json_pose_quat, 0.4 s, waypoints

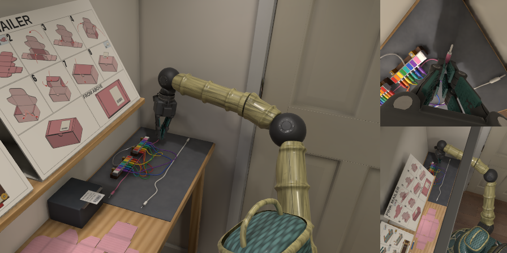R 811 -353 52, 3 14 -99, -48 -87 -14, 6. Base. Camera -118 454 763, 60 -64 -48, -70 -71 6
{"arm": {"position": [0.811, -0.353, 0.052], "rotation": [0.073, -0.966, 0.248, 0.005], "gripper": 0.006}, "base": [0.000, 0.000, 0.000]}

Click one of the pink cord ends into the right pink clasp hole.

{"arm": {"position": [0.785, -0.350, 0.052], "rotation": [0.134, -0.991, 0.000, 0.025], "gripper": 0.000}}
